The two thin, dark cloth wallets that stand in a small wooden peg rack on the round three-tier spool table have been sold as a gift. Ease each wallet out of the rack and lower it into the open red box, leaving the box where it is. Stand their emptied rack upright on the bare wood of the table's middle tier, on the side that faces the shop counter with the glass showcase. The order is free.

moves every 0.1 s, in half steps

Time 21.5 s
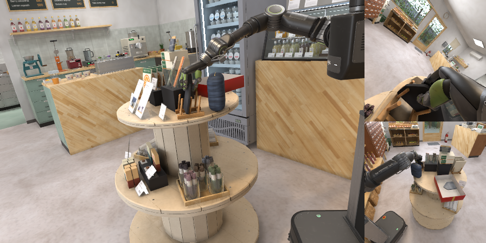C519 R501557516476597496404476484019t516532613i524567613m507567614r489568611l473565599e606497550

Rt500504500m500495500r500495500l500495500
Rt500504500i501501500m500495500r500495500l499495500
Rt500504500i501502501m500495500r500495500l499495500
Rt500504500i500502501m500495500r500495500l500495500
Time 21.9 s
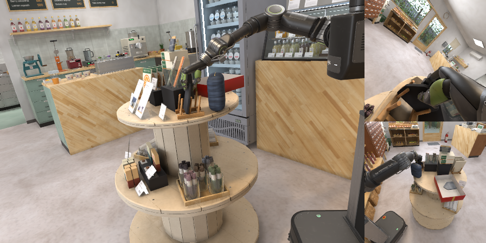C519 R501557516476597496404476484012t516536613i525568613m507562614r489562611l472559599e606497550

Rt500504500m500495500r500495500
Rt500505500i500497500m500499500r500495500
Rt500500499i500495499r500494500
Rt500500499i500495499r500499500
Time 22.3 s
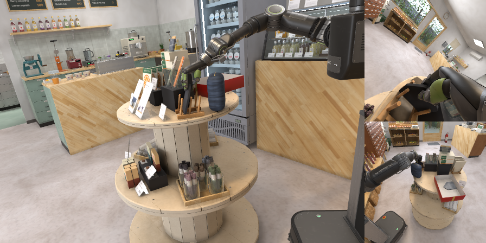C519 R501557516476597496404476484009t516537614i525565613m507561615r489559612l473555598e606497550

Rr500500499
hold
hold
Rt500500501
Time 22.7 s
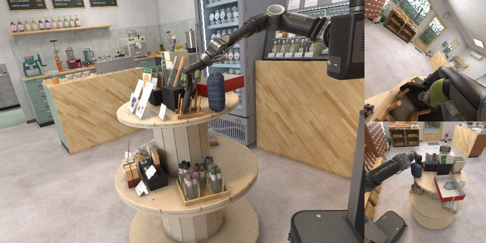C519 R501557516476597496404476484009t516536613i525563613m507561615r489559611l473555598e606497550

hold
Rt501504499i500503501m500498499l499504501
Rt501512496i500499500m500496499r500499500
Rt502517493i499496499m500495498r500498499
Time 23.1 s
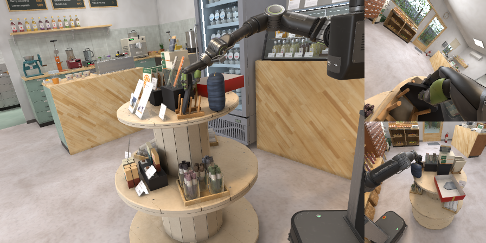C519 R501557516476597496404476484007t516539613i525564613m507561615r489559611l472558599e606497550

Ri499494499m499494498l500502500
Rt502516494i499493499m499491497r500497499l500499500
Rt502515494r500498499
hold
